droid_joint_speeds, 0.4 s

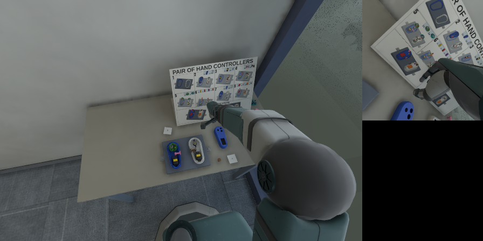R joints -77 40 101 1 -14, 193 600 85, 14 -1 -99, 4 100 0, 13, tips 15 27 125, 15 67 126, 6 44 74. Torso joints 579. Base. Head 77 60. Camera -46 238 764, 11 48 -87, 98 -22 0

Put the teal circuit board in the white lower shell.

[0.00, 0.00, 0.00, 0.00, 0.00, 0.86, 0.000, 0.000, 0.000, 0.000, 0.000, 0.000, 0.000, 0.000, 0.000, 0.000, 0.294, 0.000, -0.001, 0.00, 0.00]
